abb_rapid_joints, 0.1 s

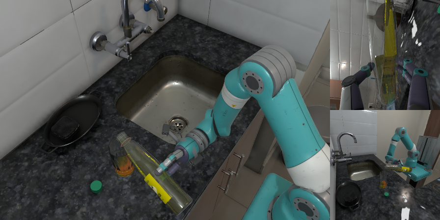R joints 13 37 131 51 111 -37, 386 156 1008, 17 99 0, 22 -3 -98, 42, tips 0 -28 122, 10 28 123, -10 28 123. Torso joints 529. Camera 157 436 1685, 38 -52 -77, -81 -59 -1
MoveAbsJ [13.2,37.4,130.5,50.9,110.8,-36.6], vmax, fine, tool0;
g_MoveTo 42.2;
Set_thumb [0.0,-28.5,121.6];
Set_index [9.7,27.9,123.0];
Set_middle [-9.7,28.2,123.2];
Set_torso [528.8];

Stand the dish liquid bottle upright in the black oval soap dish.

MoveAbsJ [13.2,36.9,130.6,51.1,110.3,-39.8], vmax, fine, tool0;
g_MoveTo 27.7;
Set_thumb [0.0,-6.3,114.9];
Set_index [9.7,9.7,118.0];
Set_middle [-9.7,9.2,117.9];
